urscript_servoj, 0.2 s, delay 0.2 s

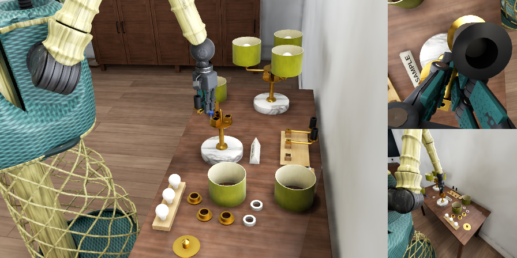R joints 147 -4 -9 130 25 -18 131, 563 -278 258, 1 -1 -100, -34 94 -2, 9. Torso joints 689. Base. Camera 0 -1370 937, 35 77 -53, 89 -46 -7
servoj([2.5596, -0.0679, -0.1638, 2.2627, 0.4344, -0.3214, 2.2789])
rq_move(234)
set_torso([0.689])
set_base([0.000, 0.000, 0.0000])

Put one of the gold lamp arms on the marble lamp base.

servoj([2.5208, -0.0349, -0.1700, 2.2744, 0.4348, -0.2656, 2.2538])
rq_move(255)
set_base([0.000, 0.000, 0.0001])
